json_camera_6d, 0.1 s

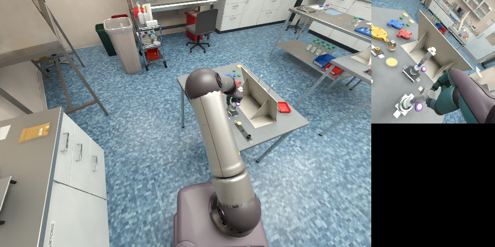R 285 -130 905, 0 61 80, 84 -43 33, 4, tips 16 33 124, 16 58 125, 7 45 63, -10 43 56, -22 42 51. Base. Camera 1748, 0 -59 -80
{"arm": {"position": [0.285, -0.130, 0.905], "rotation": [-0.548, -0.666, 0.505, 0.836, -0.434, 0.335], "gripper": 0.004, "thumb": [0.016, 0.033, 0.124], "index": [0.016, 0.058, 0.125], "middle": [0.007, 0.045, 0.063], "ring": [-0.010, 0.043, 0.056], "little": [-0.022, 0.042, 0.051]}, "base": [0.000, 0.000, 0.000]}

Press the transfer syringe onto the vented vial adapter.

{"arm": {"position": [0.286, -0.130, 0.905], "rotation": [-0.548, -0.666, 0.505, 0.836, -0.434, 0.335], "gripper": 0.005, "thumb": [0.015, 0.031, 0.124], "index": [0.015, 0.060, 0.125], "middle": [0.007, 0.045, 0.063], "ring": [-0.011, 0.043, 0.056], "little": [-0.022, 0.042, 0.051]}, "base": [0.000, 0.000, 0.000]}
